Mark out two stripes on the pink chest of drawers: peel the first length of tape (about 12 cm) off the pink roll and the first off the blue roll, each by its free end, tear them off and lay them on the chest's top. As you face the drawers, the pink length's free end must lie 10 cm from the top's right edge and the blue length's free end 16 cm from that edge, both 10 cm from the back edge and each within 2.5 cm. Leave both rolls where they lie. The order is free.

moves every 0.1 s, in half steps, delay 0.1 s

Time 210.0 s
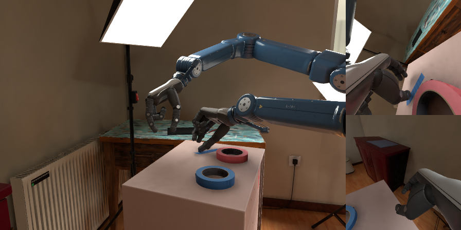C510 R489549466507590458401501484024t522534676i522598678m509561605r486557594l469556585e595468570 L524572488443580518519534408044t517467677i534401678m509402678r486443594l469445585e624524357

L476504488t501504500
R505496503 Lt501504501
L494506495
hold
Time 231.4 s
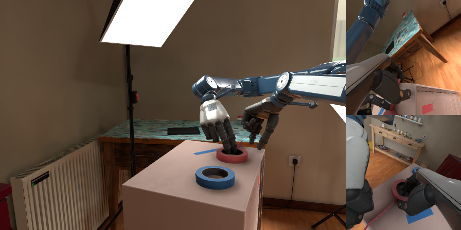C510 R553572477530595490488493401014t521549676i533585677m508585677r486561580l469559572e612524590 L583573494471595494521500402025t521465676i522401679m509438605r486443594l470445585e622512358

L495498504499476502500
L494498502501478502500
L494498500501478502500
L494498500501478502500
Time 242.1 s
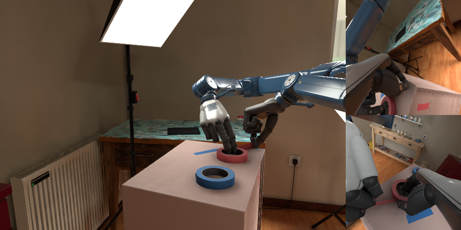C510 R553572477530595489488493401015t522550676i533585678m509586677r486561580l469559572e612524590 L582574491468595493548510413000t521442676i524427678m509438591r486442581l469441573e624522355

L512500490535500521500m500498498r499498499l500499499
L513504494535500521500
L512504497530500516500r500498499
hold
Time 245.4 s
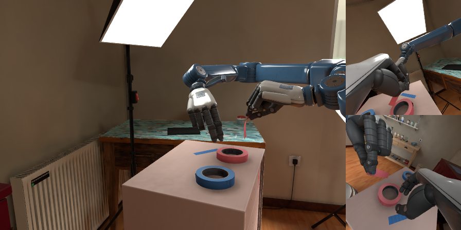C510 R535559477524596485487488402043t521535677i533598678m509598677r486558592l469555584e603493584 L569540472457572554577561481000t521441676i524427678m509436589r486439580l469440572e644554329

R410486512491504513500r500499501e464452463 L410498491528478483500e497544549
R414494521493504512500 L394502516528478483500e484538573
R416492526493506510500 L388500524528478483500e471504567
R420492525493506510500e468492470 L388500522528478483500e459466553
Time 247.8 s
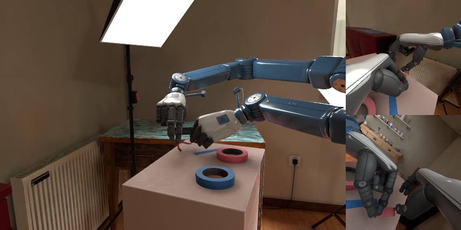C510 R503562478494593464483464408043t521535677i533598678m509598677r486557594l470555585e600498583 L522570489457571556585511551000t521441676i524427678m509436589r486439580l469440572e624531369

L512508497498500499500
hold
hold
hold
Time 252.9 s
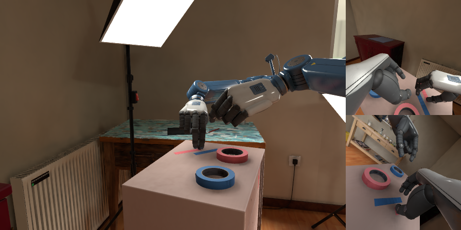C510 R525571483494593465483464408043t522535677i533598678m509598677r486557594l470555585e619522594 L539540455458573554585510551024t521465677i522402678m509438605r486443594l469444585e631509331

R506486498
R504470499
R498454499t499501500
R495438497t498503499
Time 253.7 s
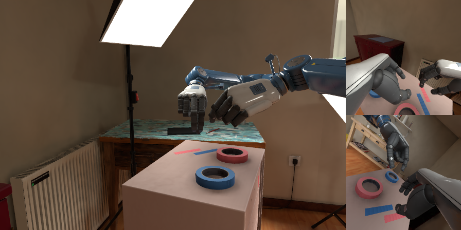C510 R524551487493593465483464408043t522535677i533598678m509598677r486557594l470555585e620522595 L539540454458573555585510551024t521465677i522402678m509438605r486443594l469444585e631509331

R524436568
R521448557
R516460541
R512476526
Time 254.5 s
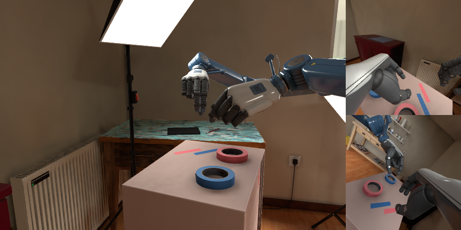C510 R528539500494593464483464408043t522535677i533598678m509598677r486557594l470555585e625528596 L539540455458573555585510551024t521465677i522402678m509438605r486443594l469444585e631509331

hold
hold
hold
hold
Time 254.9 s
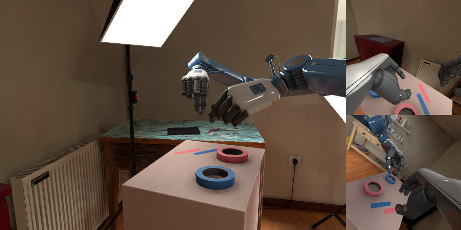C510 R528539500494593464483464408043t522535677i533598678m509598677r486557594l470555585e625528596 L539540455458573555585510551024t521465677i522402678m509438605r486443594l469444585e631509331

hold
R504496499
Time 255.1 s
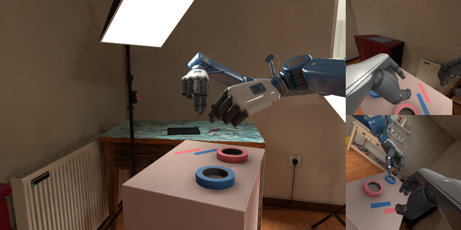C510 R528539500494593464483464408043t522535677i533598678m509598677r486557594l470555585e625528596 L539540455458573555585510551024t521465677i522402678m509438605r486443594l469444585e631509331

done
